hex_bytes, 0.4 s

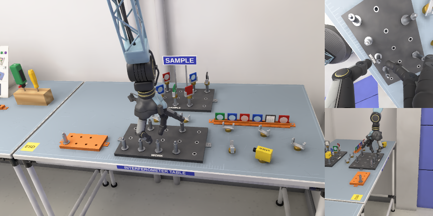R -91 644 877, 4 100 5, 70 -6 71, 36, tips 0 -32 175, 30 122 160, 0 28 178, -30 122 160. Base. Camera 737, -5 52 85, 100 10 0

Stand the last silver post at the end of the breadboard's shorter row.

B386346C7800800800C3180080080080080A7F180080080080080C7F6800800800
